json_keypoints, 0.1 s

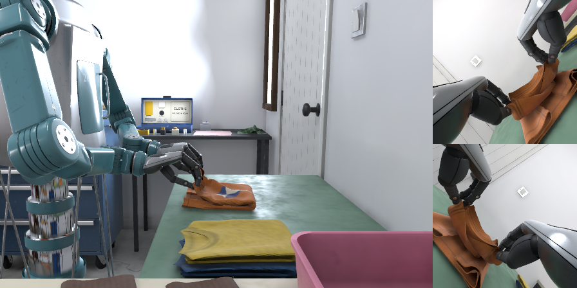R 414 -84 848, 70 -5 -71, 71 12 69, 0, tips 17 41 123, 22 56 126, 4 56 125. L 421 67 848, 70 -5 -71, -68 23 -69, 0, tips 14 -45 122, 22 -56 126, 4 -48 122. Base. Camera 443 -1030 1097, 3 99 -15, 100 -3 1
{"right": {"points": [329.9, -77.5, 933.3, 406.6, -85.1, 840.8, 420.9, -82.7, 854.6], "thumb": [16.9, 41.4, 123.3], "index": [21.8, 56.4, 125.8], "middle": [4.3, 55.9, 125.4]}, "left": {"points": [336.6, 73.3, 932.7, 414.0, 69.5, 840.6, 427.7, 65.0, 854.4], "thumb": [13.6, -44.8, 121.7], "index": [22.1, -55.9, 126.0], "middle": [3.7, -47.8, 122.3]}, "base": [0.0, 0.0, 0.000]}

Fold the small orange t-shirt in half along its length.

{"right": {"points": [318.5, -76.7, 922.8, 397.7, -83.6, 832.4, 411.6, -81.2, 846.6], "thumb": [20.4, 73.5, 106.0], "index": [18.9, 30.6, 112.8], "middle": [4.6, 43.5, 118.9]}, "left": {"points": [325.9, 74.0, 923.0, 405.3, 70.2, 832.6, 418.6, 65.6, 846.7], "thumb": [19.6, -73.1, 105.8], "index": [18.8, -28.9, 112.0], "middle": [4.6, -42.2, 119.2]}, "base": [0.1, 0.0, 0.000]}
